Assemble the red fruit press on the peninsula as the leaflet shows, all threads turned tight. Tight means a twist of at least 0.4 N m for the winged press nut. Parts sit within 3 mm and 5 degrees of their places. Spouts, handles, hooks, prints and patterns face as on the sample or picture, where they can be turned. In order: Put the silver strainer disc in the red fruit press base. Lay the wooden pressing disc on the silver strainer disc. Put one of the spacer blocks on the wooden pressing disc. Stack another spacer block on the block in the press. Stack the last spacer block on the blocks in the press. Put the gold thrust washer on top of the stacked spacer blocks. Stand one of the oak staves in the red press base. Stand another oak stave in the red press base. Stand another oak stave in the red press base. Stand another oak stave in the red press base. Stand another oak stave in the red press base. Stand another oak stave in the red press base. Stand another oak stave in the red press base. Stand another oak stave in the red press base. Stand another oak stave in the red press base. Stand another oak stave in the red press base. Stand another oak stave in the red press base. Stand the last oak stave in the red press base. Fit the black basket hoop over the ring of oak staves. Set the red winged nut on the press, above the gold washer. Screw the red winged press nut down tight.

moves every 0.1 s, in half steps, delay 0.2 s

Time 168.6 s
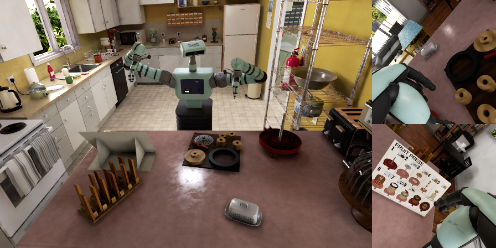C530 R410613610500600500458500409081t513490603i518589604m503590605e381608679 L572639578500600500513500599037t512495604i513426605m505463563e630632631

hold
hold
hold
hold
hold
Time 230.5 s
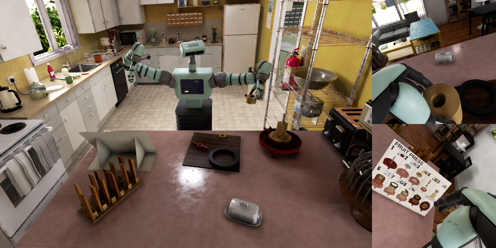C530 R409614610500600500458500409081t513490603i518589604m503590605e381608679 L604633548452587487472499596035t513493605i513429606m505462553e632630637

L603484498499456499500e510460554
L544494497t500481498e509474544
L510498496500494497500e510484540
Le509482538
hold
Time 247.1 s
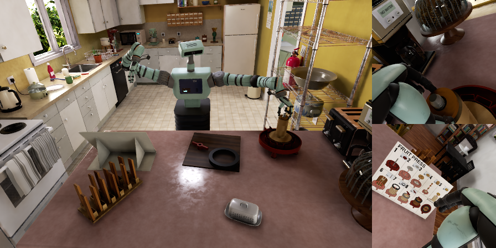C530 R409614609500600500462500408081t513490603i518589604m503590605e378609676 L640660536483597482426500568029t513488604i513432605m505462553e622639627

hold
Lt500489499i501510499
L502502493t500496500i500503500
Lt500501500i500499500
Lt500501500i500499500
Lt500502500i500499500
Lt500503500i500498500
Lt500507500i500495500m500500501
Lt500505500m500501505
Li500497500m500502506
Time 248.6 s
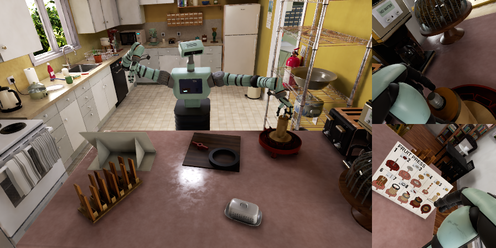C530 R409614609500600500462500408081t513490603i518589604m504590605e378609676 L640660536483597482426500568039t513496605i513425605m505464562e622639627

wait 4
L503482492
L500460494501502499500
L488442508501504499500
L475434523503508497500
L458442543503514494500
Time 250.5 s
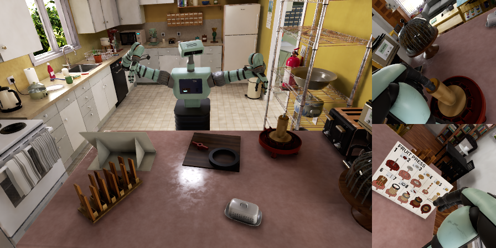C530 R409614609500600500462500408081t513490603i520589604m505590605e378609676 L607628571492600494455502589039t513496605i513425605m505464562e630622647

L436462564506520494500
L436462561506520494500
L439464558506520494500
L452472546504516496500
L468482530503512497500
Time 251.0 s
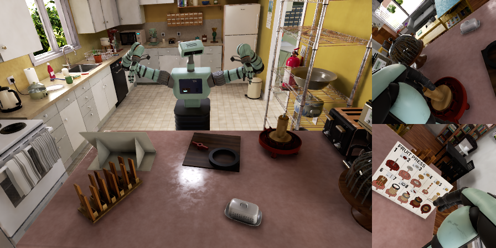C530 R409614609500600500462500408081t513490603i520589604m505590605e378609676 L590617589498600499473501596039t513496605i513425605m505464562e628618647

L484492512
L496500501
hold
hold
hold
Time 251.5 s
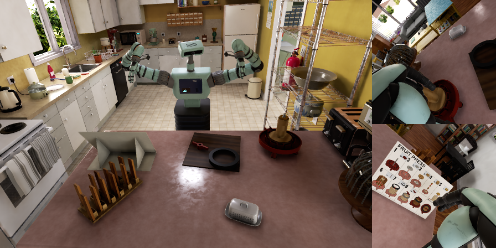C530 R409614609500600500462500408081t513490603i520589604m505590605e378609676 L584614596500600500480500598039t513496605i513425605m505464562e627616647

R500504494
R504506493500500494500
R512508492500500489500
R519510488500500483500
R527514485501500477500
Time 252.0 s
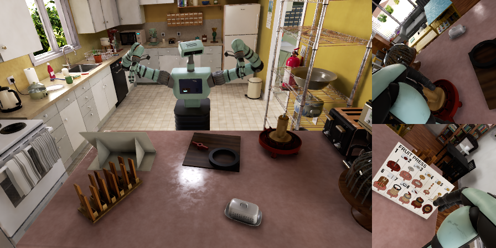C530 R411615608504600500462502408081t513490603i520589604m505590605e378609676 L584614596500600500480500598039t513496605i513425605m505464562e627616647

R534514484501500472500
R540514484501500463500
R548514484504502455500
R557510484507506446500
R563502484510510438500
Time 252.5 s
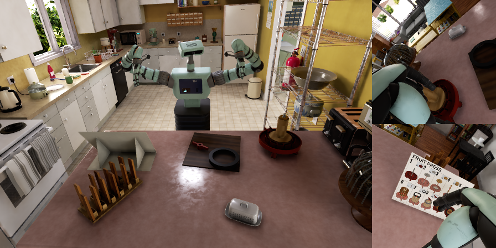C530 R422618605534594502464515408081t513490603i520589604m505590605e377610675 L584614596500600500480500598039t513496605i513425605m505464562e627616647

R567492483513514430500
R567482483517518420500
R565470482526522411500
R557454479533526405500e490522518
R545442471542530396500
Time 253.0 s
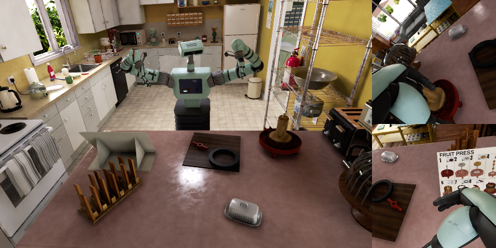C530 R442613602587550504474553419081t513490603i520589604m505590605e377613673 L584614596500600500480500598039t513496605i513425605m505464562e627616647

R525432462552534389500 L500502494
R501426452562536383500
R475430439572536379500e489518529
R447440427581536376500e489520527
R420460416586536370500e489518532
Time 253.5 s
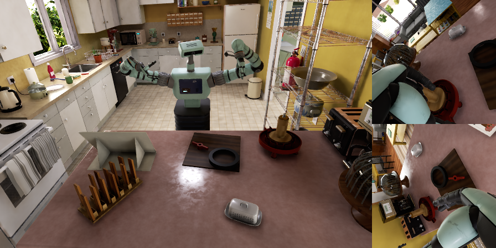C530 R447591590585455472533586461081t513490603i520589604m505590605e375618671 L584614596500600500480500598039t513496605i513425605m505464562e627616646

R397486410591536366500e491514534
R380516410594534364500
R372544418594534361500
R369564432591538358500
R370570453583544358500
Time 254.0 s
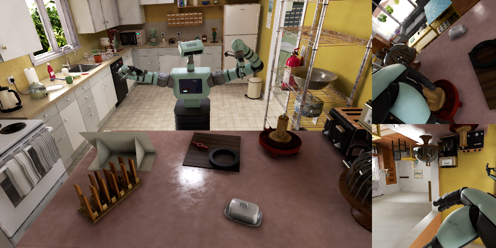C530 R416591566494461408599510489081t513490603i520589604m505590605e373623671 L584614595500600500480500598039t513496605i513425605m505464562e627616647

R377562479570552367500e498492541
R388548499557558380500e502478542
R401536517544562392500
R413536531535564400500
R428534541528564407500
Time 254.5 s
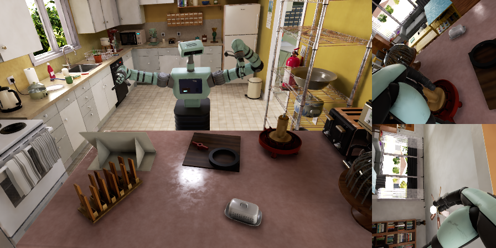C530 R384610563460555427538437432081t513490603i520589604m505590605e373624673 L584614596500600500480500598039t513496605i513425605m505464562e627616647

R439532547522564416500
R451530553520564425500
R461524554518562435500
R468518553514558445500
R472514552512556455500
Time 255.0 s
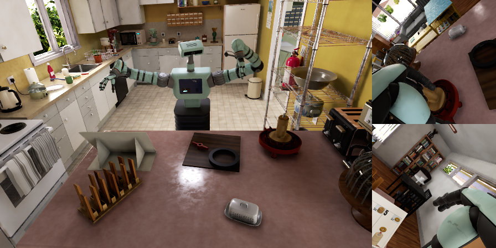C530 R369620578485591461449459425081t513490603i520589604m505590605e373622674 L584614596500600500480500598039t513496605i513425605m505464562e627616647

R476512550511552462500
R481508546509544469500
R483504541509540475500
R486500535507534482500
R488500528507528487500
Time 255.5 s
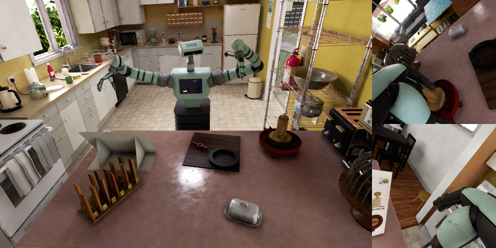C530 R364623592504596472411490455081t513490603i520589604m505590605e374620675 L584614596500600500480500598039t513496605i513425605m505464562e627616647

R490500521504522490500
R491500514504516493500
R493500510504512496500
R497500503501506499500
hold
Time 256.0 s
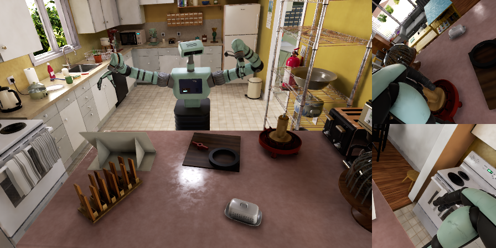C530 R361623599507597475404500473081t513490603i520589604m505590605e374619675 L584614596500600500480500598039t513496605i513425605m505464562e627616646

hold
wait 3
R497502491
R497504489
hold
hold
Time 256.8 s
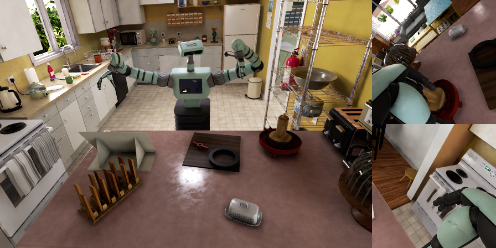C530 R361623598507597475404500474081t513490603i520589604m505590605e374620675 L584614596500600500480500598039t513496605i513425605m505464562e627616647

hold
L502500496
R499488499e499482537 L501490499e509476541
R499472499e499468537 L501474499e510456548
R499460499e499456537 L500462500e510448546
R499462496e499456534 L500464497e509450541
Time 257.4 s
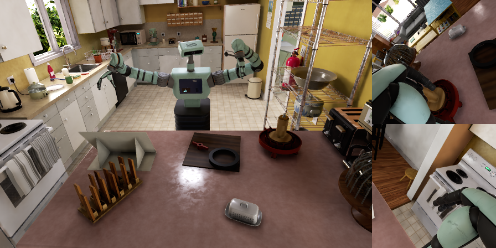C530 R361621598507597475404500474081t513490603i520589604m505590605e374617674 L584612596500600500480500598039t513496605i513425605m505464562e627612648

R499474493e499464534 L502476493e509462536
R499492490 L502492490e509482530
hold
hold
R499500493
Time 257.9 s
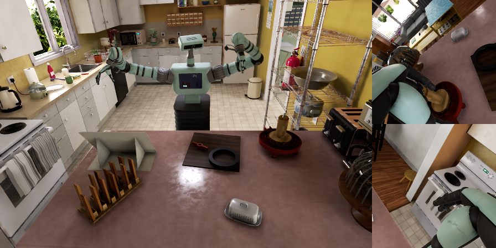C530 R361614599507597475404500474081t513490603i520589604m505590605e374612674 L584604596500600500480500598039t513496605i513425605m505464562e627604650

hold
hold
B499499501
B496496504
L500502494 B493492508
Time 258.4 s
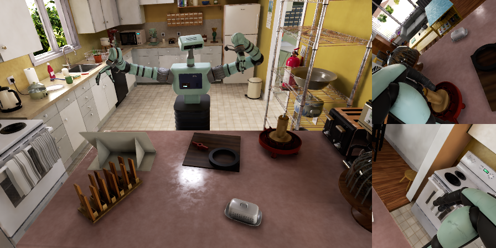C530 R361614598507597475404500474081t513490603i520589604m505590605e374612673 L584604596500600500480500598039t513496605i513425605m505464562e627604651

B490488512
B488485515
B485482518
B482479521
B479476525
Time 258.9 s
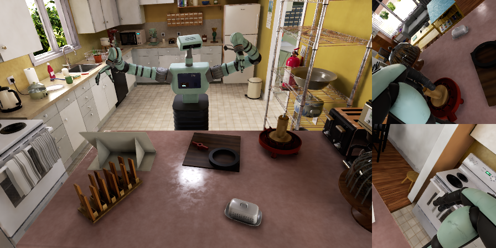C530 R360614598507597475405500470081t513490603i520589604m505590605e368612674 L583605605500600500476500597039t513496605i513425605m505464562e623604663

B477473528
B475470531
B473467533
B471463536
R493502496 B468461539
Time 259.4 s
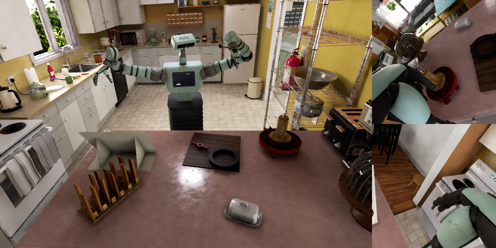C530 R357614596510597476408500460081t513490603i520589604m505590605e356612673 L578605627500600500465500594039t513496605i513425605m505464562e610604690

B466459542
B465456544
B463454545
B461452547
B460450550
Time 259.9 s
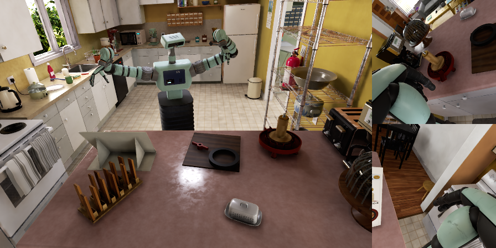C530 R352614594514597478416500446081t513490603i520589604m505590605e339612669 L565605659500600500451500587039t513496605i513425605m505464562e587604728

B459448552
B458447553
B457446554
B456444555
B456443556
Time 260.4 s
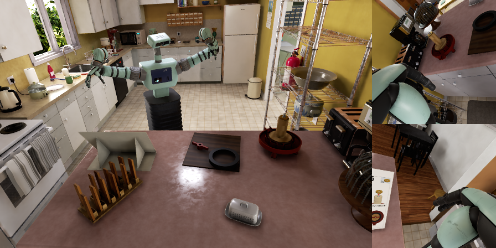C530 R347614590518597481428500430081t513490603i520589604m505590605e319612660 L543605695500600500435500576039t513496605i513425605m505464562e550604768

B455443557
B454442557
B454441557
B454441558
B454442558
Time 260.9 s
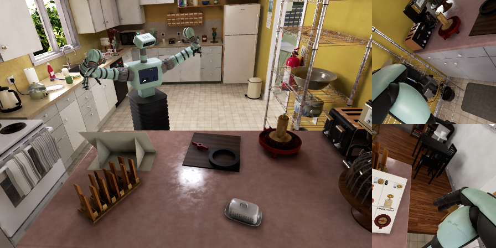C530 R343613584521597485445499416081t513490603i520589604m505590605e296611649 L512605729500600500420500560039t513496605i513425605m505464562e501603802

B454443557
B455443556
B456444556
B457445555
B457446553
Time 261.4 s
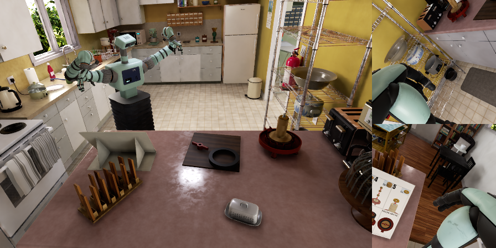C530 R339614577524597491465500406081t513490603i520589604m505590605e281612631 L472605756500600500409500541039t513496605i513425605m505464562e446603824

B458447552
R502504493 B460449551
B461451549
B462453547
B464455544
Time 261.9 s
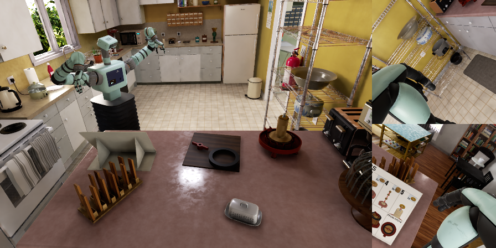C530 R337614570526597496485500401081t513490603i520589604m505590605e269611611 L430605772500600500402500521039t513496605i513425605m505464562e393603834

B466458542
B468460540
B470462538
B472465535
B474469532
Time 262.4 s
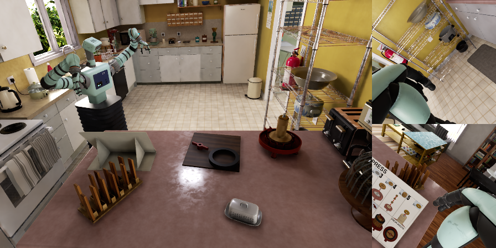C530 R337615563526597501501500400081t513490603i520589604m505590605e262611595 L396605777500600500400500505039t513496605i513425605m505464562e347603835

B476472529
B478475526
B481478523
B484480519
B487483516
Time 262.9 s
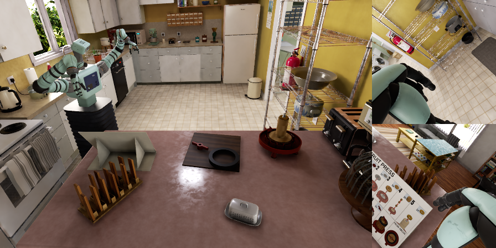C530 R337614561526597503513500401081t513490603i520589604m505590605e259611583 L371605781500600500400500493039t513496605i513425605m505464562e317604832

B489487513
B492491510
B495494506
hold
B500495501
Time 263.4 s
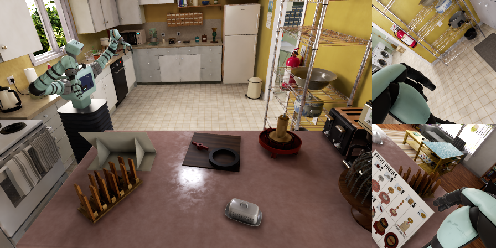C530 R338615557525597505518500402081t513490603i520589604m505590605e259611577 L360605779500600500401500488039t513496605i513425605m505464562e305604829

B501486500
B501475500
B502464500
B503454499
B503446499
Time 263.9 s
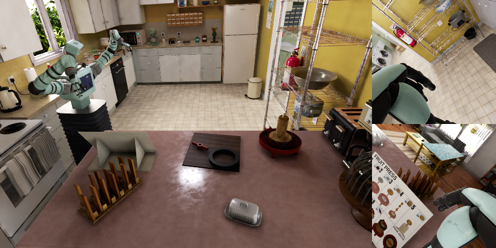C530 R338614553525597504518499402081t513490603i520589604m505590605e257611567 L359606774499600499401499488039t513496605i513425605m505464562e304603819

B503441499
B503437500
B503436500
B504437499
B504439499
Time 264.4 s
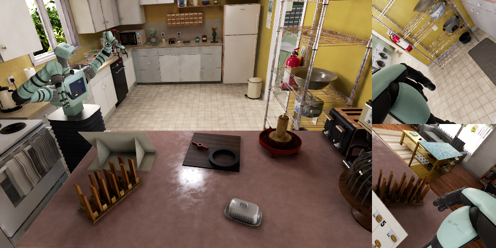C530 R333615518525597504518500402081t513490603i520589604m505590605e253611535 L355605740500600500401500488039t513496605i513425605m505464562e299604786

B503444500
B502451500
B502459499
B502469499
B501480500
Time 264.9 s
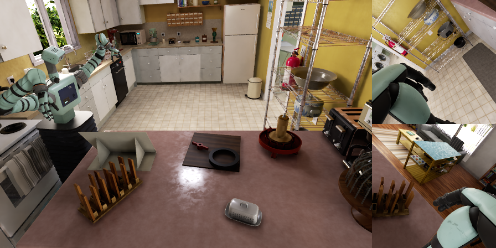C530 R329615486525597505518500402081t513490603i520589604m505590605e249611506 L351605708500600501401500489039t513496605i513425605m505464562e296604757

B500492500
hold
hold
hold
hold
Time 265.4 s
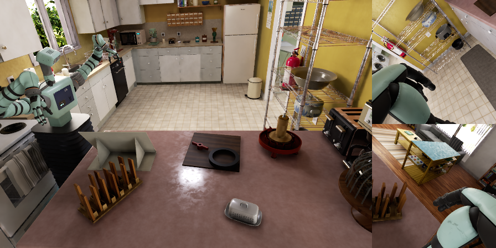C530 R327614481525597504518500402081t513490603i520589604m505590605e248611500 L350605702500600500401500488039t513496605i513425605m505464562e295604752

hold
hold
hold
hold
hold
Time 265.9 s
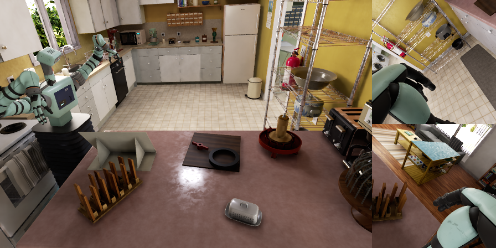C530 R327615480525597505518500402081t513490603i520589604m505590605e248611501 L350605702500600500401500489039t513496605i513425605m505464562e295604752

B503497503
B511490514
B520481526
B523477531
B519481525
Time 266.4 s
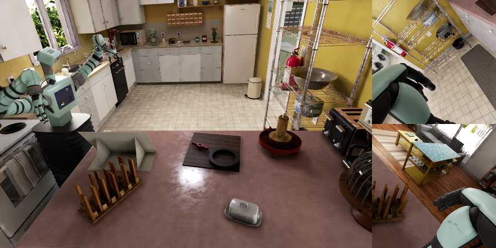C530 R333613482526597505520499402081t513490603i520589604m505590605e257611496 L349605704500600499401500486039t513496605i513425605m505464562e294604749

B510490512
hold
hold
hold
hold
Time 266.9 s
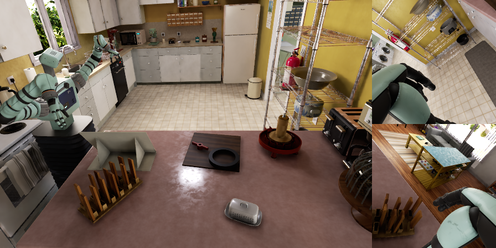C530 R350616476524597507526501403081t513490603i520589604m505590605e267610490 L353605698499600501402499480039t513496605i513425605m505464562e291604745

hold
hold
hold
hold
hold
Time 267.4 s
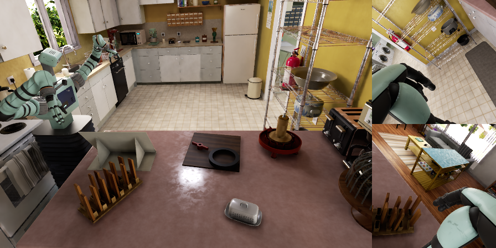C530 R349615477525597507526500403081t513490603i520589604m505590605e267611490 L352605700499600500402499480039t513496605i513425605m505464562e293604745

R494506500500506497500t500502501i500498501m500498500 L491498508
R503524486500512497500t500506502i500494502m500497501
R508532476500514497500t500502501i500496501m500498500
R508536473499514496500t500505501i500495501m500496500
R505534473500516494500
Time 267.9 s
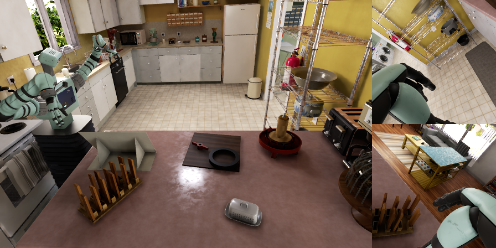C530 R349618475527596505520500402081t513493604i520586605m505588606e267611490 L351605701500600500402500480039t513496605i513425605m505464562e293604745

R502532476500516494500t500504500i500497499m500496499
R499530479500516494500t500503500i500497499m500495500
R500530480500516494500i500497499m500495500
R503532477499516496500t500502500i500497500m500494500
R505534476500514497500t500503499i500495500m500495500
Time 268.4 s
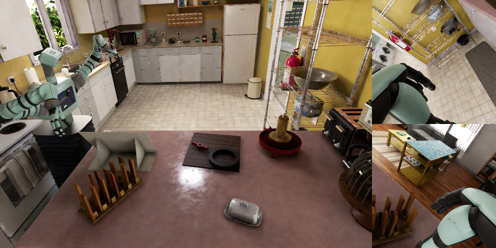C530 R351628468532595501505500400072t513497605i520580605m505582605e265613490 L352605700500600500402500480039t513496605i513425605m505464562e293604745

R506534478502514496500t500506499m500495500
R505532476499516496500t500507501i500494500m500495500
R503532477497516494500t501521500i500487500m500488499
R502532479499516496500t500503500i500495500m500496500
R502532479499516496500t499498499m500497500
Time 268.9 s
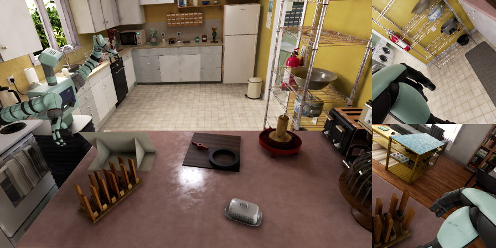C530 R353638461535594496491500400056t513505605i520573605m505574605e267615489 L352605700500600500402500480039t513496605i513425605m505464562e293604745

R505532479499516496500t499497499i500499500m500498501
R506532478499514496500t500503499i500497500m500498500
R505532476499514496500t501516498i500492499m500493499
R503534477497516494500t500502500i500497500m500496500
R505532479497516494500t500504500i500496500m500495500
